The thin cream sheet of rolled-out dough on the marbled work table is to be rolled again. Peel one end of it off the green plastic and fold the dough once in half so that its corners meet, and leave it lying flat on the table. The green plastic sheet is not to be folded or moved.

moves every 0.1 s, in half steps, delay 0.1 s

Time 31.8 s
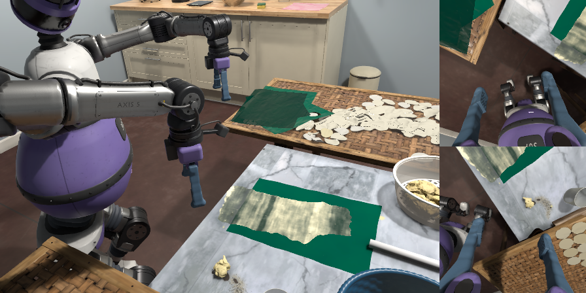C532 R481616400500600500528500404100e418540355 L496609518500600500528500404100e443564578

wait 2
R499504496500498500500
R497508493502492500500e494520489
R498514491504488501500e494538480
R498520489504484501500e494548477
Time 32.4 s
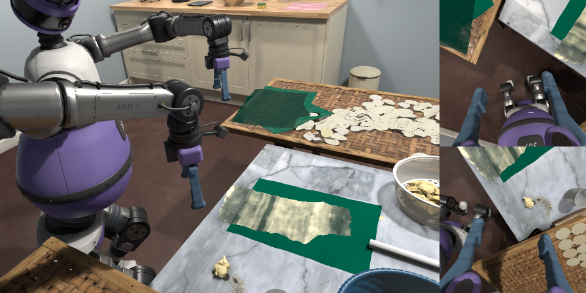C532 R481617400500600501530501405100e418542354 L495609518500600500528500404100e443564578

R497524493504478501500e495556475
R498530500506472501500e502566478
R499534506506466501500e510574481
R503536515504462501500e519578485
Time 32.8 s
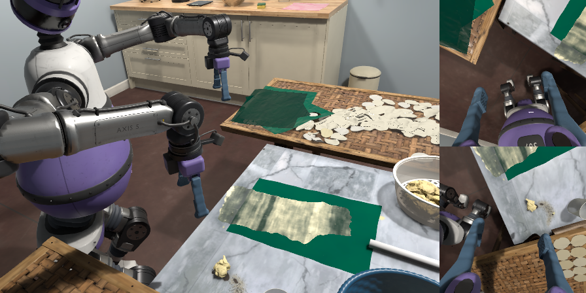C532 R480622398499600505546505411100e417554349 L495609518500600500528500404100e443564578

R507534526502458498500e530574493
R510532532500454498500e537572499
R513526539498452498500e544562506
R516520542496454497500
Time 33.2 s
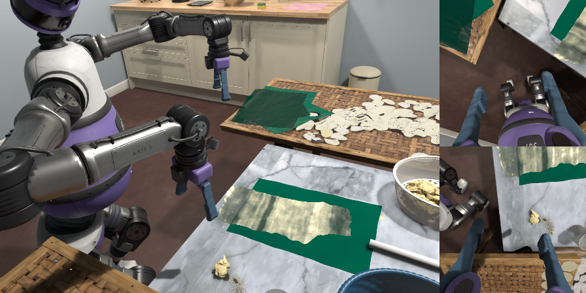C532 R482630403497600507572506431100e423571347 L496609518500600500528500404100e443564578

R517514540496458497500
R516508536497462495500e542530516
R513504529495468495500e536516515
R510502522494476497500e530510512
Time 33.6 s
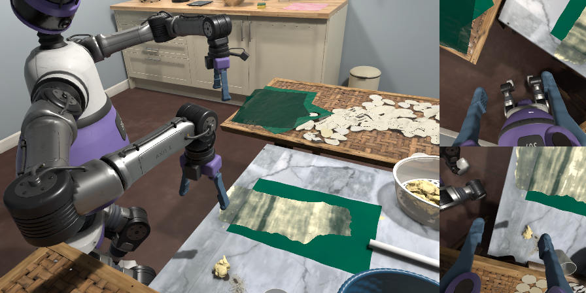C532 R485633412498600503591503459100e433581350 L496609518500600500528500404100e443564578

R508500514496484497500
R505498507
R500500502500498500500
hold
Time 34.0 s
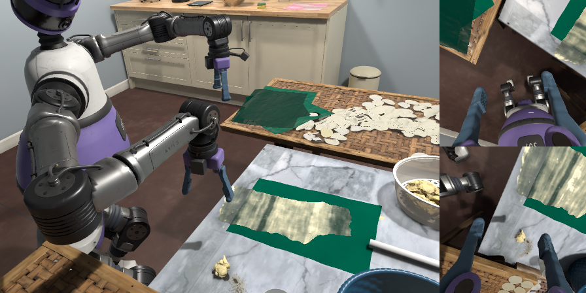C532 R487633416500600500596500471100e438583352 L496609518500600500528500404100e443564578

hold
hold
R509512526500500500486
R520526553500500500463
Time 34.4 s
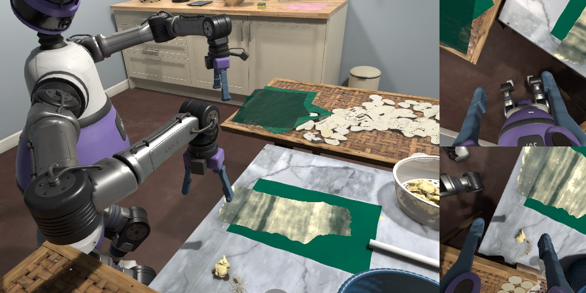C532 R487634416500600500596500471100e438583352 L495609518500600500528500404100e443564578

R527540570
R532550579500502500460
R531558581
R528566577500500498478e552540557
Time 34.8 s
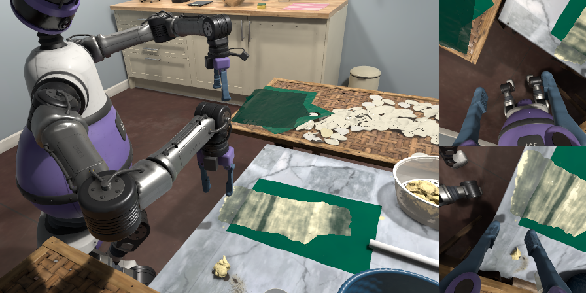C532 R494643432499600500596501471042e451592362 L495609518500600500528500404100e443564578

R526574566
R524578557
R515570539
R508552522
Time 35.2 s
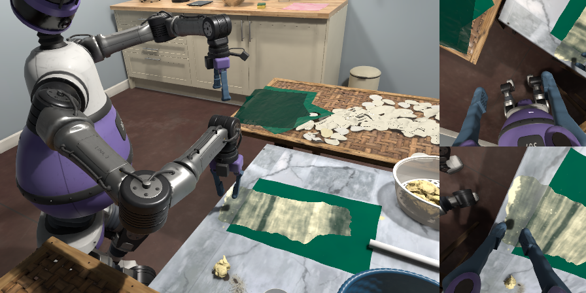C532 R499660447499600500596500471026e461602375 L496609518500600500528500404100e443564578

R504528509
hold
hold
hold
hold
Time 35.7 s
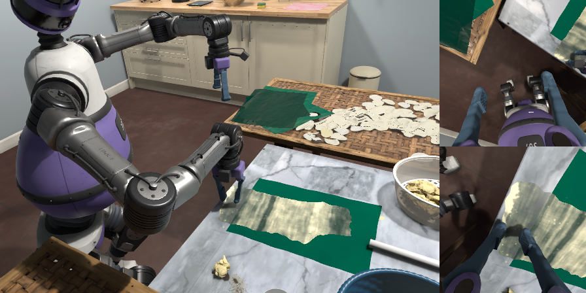C532 R500665449500600500596500471026e462605378 L496609518500600500528500404100e443564578

R500500500
R500504500
R500510500
R500512500
R500512500
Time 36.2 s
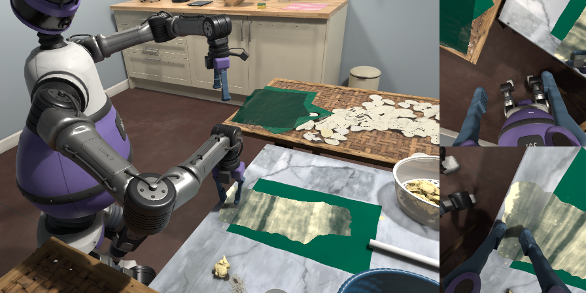C532 R500666449500600500596500471026e462606378 L496609518500600500528500404100e443564578

R500512500
R500512500
R500510500
R500500500
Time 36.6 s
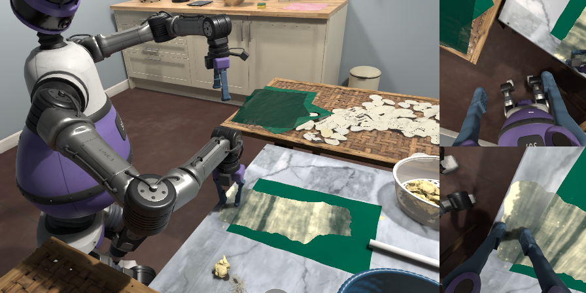C532 R500668449500600500596500471026e462606378 L495609518500600500528500404100e443564578

hold
hold
hold
hold
hold
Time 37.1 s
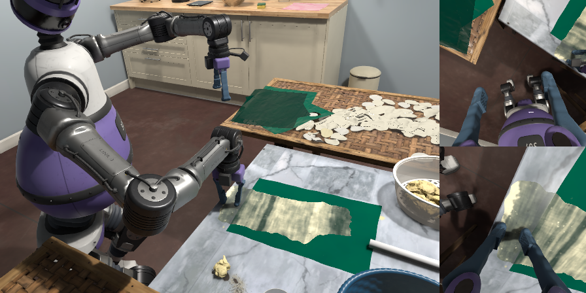C532 R500668449500600500596500471026e462606378 L495609518500600500528500404100e443564578

R500504500
R500508498500500500491
R502508498
R505510497500500500490
R507510497500500500490
R507508497500500502492
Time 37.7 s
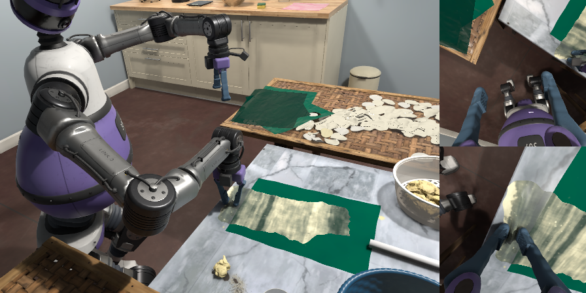C532 R501669448501600500596500471013e462606378 L495609518500600500528500404100e443564578

R507508497
R507508497500500500495
R509508496
R507508495
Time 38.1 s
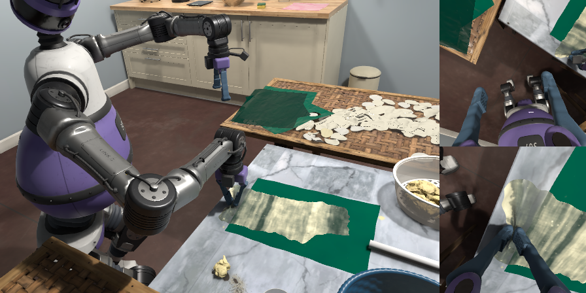C532 R502669448500600500596500471002e462607378 L495609518500600500528500404100e443564578

R505508497
hold
hold
R509492496
R518474493
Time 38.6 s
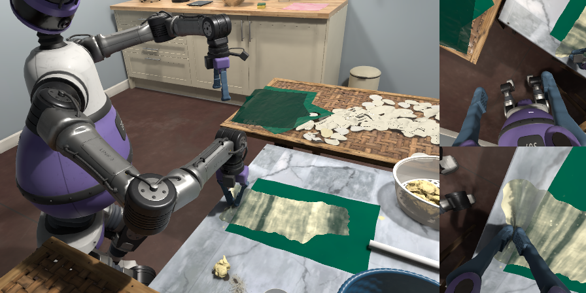C532 R503669448500600500596500471002e462607378 L495609518500600500528500404100e443564578

R528458491
R535446488
R545436486
R556430484
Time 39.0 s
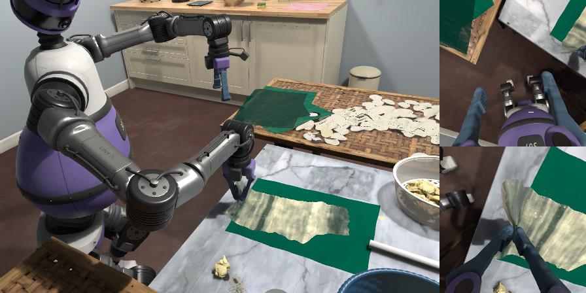C532 R508661446500600500596500471002e464603379 L495609518500600500528500404100e443564578

R565430482498498500500
R571432481
R577436478
R582444475498500498500
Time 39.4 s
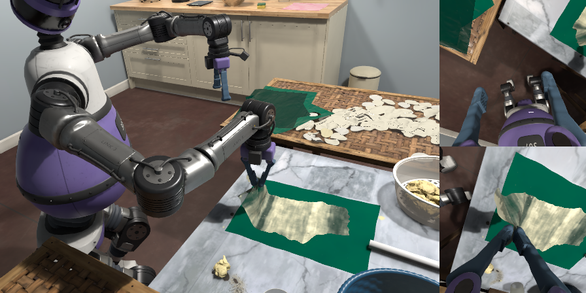C532 R522645442500600500596500471002e469598383 L495609518500600500528500404100e443564578

R586458474497500493500
R591474473496500487500
R595496471495500483500
R595516471494500478500e518488534
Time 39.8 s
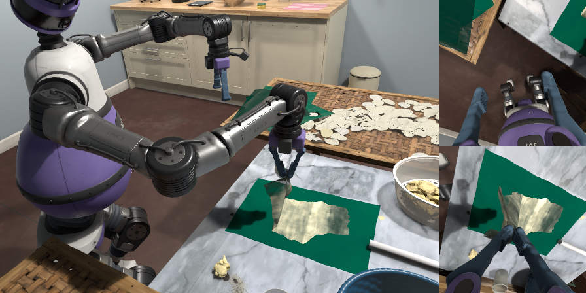C532 R542635436503600499596496472002e475592391 L496609518500600500528500404100e443564578

R592536475492500476500
R586550476493500474500
R577564478493500474500
R567572478493500474500
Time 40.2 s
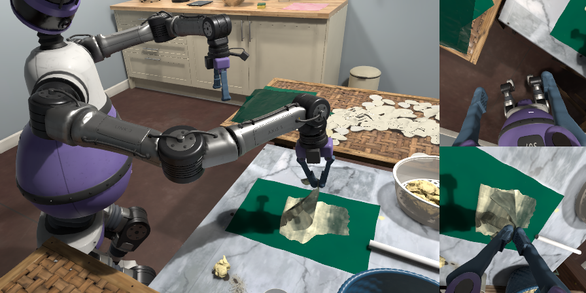C532 R562642430518598494594481472002e479592400 L495609518500600500528500404100e443564578

R554574484492500478500
R543570488494500480500
R530562491497500485500
R520554494498500489500
